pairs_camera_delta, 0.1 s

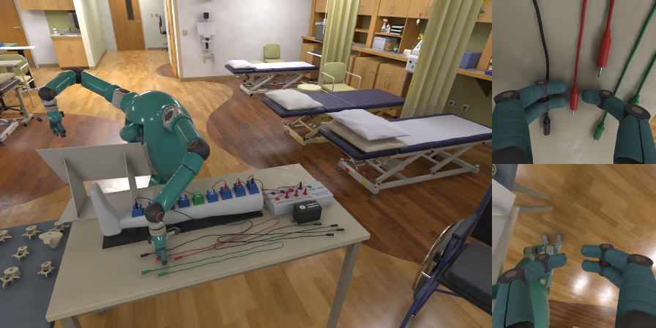R -1010 -151 1563, 0 87 49, -78 -30 54, 19, tips 0 -18 130, 12 17 131, -12 18 130. L -339 385 1166, -1 87 48, 43 44 -79, 19, tips 0 18 129, 12 -17 130, -12 -17 130. Base. Camera 912, 2 -87 -49

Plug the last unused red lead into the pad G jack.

R: position x=+0 y=+0 z=-1 grip=+1 thumb thumb_x=+0 thumb_y=-1 thumb_z=+0 index index_x=+0 index_y=+0 index_z=+0 middle middle_x=+0 middle_y=+0 middle_z=+0 | L: position x=+0 y=+2 z=+1 rotation rx=+0.1 ry=+0.1 rz=-0.1 grip=-8 thumb thumb_x=+0 thumb_y=-4 thumb_z=+1 index index_x=+0 index_y=+4 index_z=+1 middle middle_x=+0 middle_y=+4 middle_z=+1 | base forward=+0 left=+0 turn_left=+0.0
